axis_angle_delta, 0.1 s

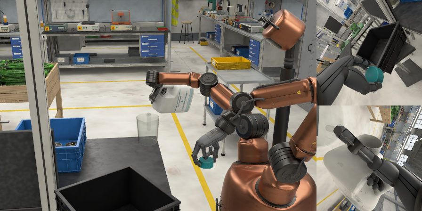R 345 -707 277, -74 -23 -63, 35 -94 -6, 6, tips 103 4 28, 22 20 67, 4 24 70, -11 31 68. L 350 258 357, -1 0 -100, -98 -18 1, 40, tips 14 -12 104, 20 -65 105, 5 -65 105, -8 -36 47. Camera 614 1250 897, -11 -94 -33, -99 11 0

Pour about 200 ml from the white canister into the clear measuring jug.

right position: 0.1 -0.2 0.7; rotation: -0.60 0.63 0.50 5.0; gripper: 0.7; thumb: 0.0 0.0 0.0; index: -0.1 0.3 0.6; middle: 0.0 0.0 0.0; ring: 0.0 -0.4 -1.8
left position: -0.1 0.2 0.0; rotation: -0.96 -0.27 0.07 0.1; gripper: 2.5; thumb: 0.3 -3.3 -1.0; index: -0.2 1.8 -0.4; middle: -0.1 1.7 -0.5; ring: 0.0 0.0 0.0
